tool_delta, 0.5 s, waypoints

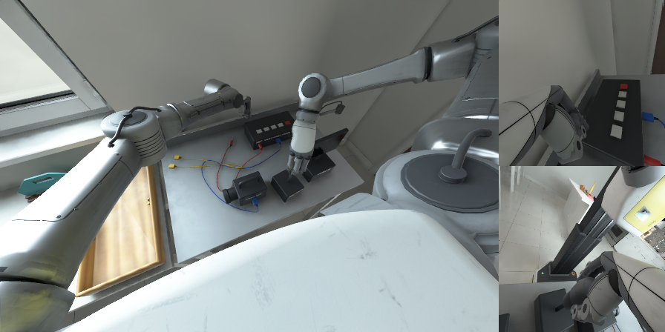R 167 481 312, 0 100 0, -26 0 -97, 41, tips 14 22 134, 25 78 135, 6 81 135, -11 74 131. L -4 562 626, 26 96 -9, -41 3 -91, 0, tips 23 -48 87, 19 -52 135, 7 -47 80, -11 -43 72. Base. Head -23 58. Camera 695, 0 85 53, 100 0 0

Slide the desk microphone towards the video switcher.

R498497493500500500483t501523495i498486497m500490498r500498500 L500500500t500499501i499499500m500500500r500500501 B500500500
